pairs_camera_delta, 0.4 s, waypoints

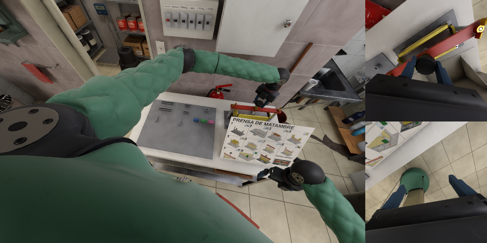R 433 292 633, 1 54 84, 88 40 -26, 110. L 490 -115 839, 1 53 84, 61 66 -43, 47. Base. Head 29 57. Camera 856, -1 -53 -85

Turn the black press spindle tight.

R: position x=+0 y=+0 z=+0 rotation rx=-0.1 ry=+0.1 rz=-0.1 | L: position x=-2 y=+1 z=+0 rotation rx=+0.4 ry=+28.2 rz=+44.5 grip=-10 | base forward=+0 left=+0 turn_left=+0.0
